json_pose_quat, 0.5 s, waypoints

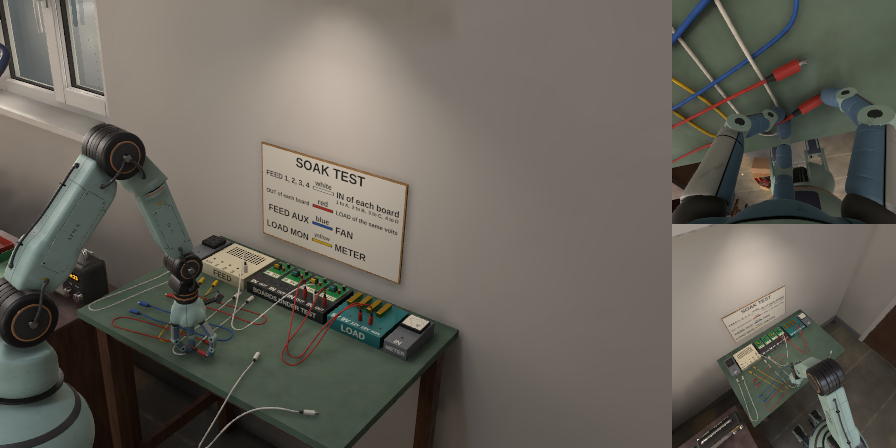R 363 -67 19, 3 0 -100, -73 -68 -3, 32, tips 0 -8 146, 47 27 146, -8 5 147. Base. Camera -660 -1202 1131, 74 50 -45, 58 -82 3
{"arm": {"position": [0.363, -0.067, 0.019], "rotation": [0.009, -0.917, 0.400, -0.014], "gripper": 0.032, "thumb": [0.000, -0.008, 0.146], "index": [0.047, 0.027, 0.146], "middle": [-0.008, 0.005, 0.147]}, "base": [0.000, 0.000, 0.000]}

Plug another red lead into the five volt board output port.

{"arm": {"position": [0.362, -0.065, 0.023], "rotation": [-0.025, -0.909, 0.385, -0.157], "gripper": 0.028, "thumb": [0.000, -0.007, 0.146], "index": [0.046, 0.027, 0.147], "middle": [-0.006, 0.003, 0.145]}}
